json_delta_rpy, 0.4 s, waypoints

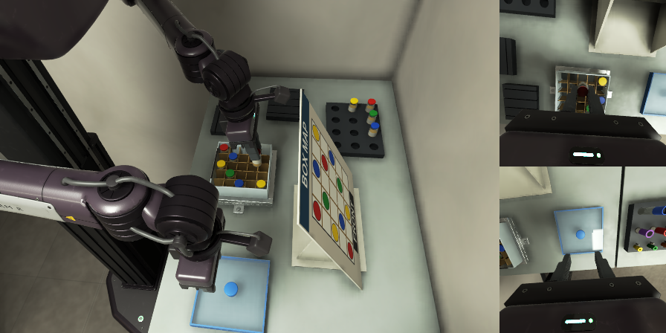R 277 -228 142, -1 0 -100, -1 -100 0, 46. L 321 55 116, 20 0 -98, -1 -100 0, 19. Base. Camera 392 -420 708, -11 58 -80, 99 11 -5

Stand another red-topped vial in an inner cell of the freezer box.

{"right": {"position": {"x": -0.7, "y": 0.4, "z": 0.2}, "rotation": {"roll": -0.2, "pitch": -0.3, "yaw": 0.4}}, "left": {"position": {"x": -10.9, "y": -25.9, "z": 0.2}, "rotation": {"roll": 0.0, "pitch": 0.4, "yaw": 0.0}, "grip": 0.13}, "base": {"forward": -0.7, "left": 0.5, "turn_left": 0.0}}
